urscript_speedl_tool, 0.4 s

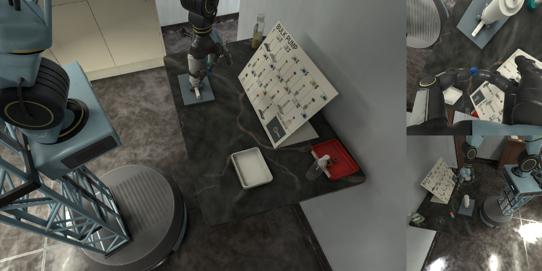R -9 599 678, 5 100 5, 65 -7 76, 10, tips 0 -19 158, 30 95 176, 0 15 161, -30 95 176. Camera 1551, -3 83 55, 100 4 0

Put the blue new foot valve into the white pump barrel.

speedl(in_tool([0.218, 0.101, -0.061, -0.04, 0.06, -0.80]), a=5)
rq_move(255)
set_thumb([0.000, 0.000, 0.000])
set_index([0.000, 0.000, 0.000])
set_middle([0.000, 0.000, 0.000])
set_ring([0.000, 0.000, 0.000])
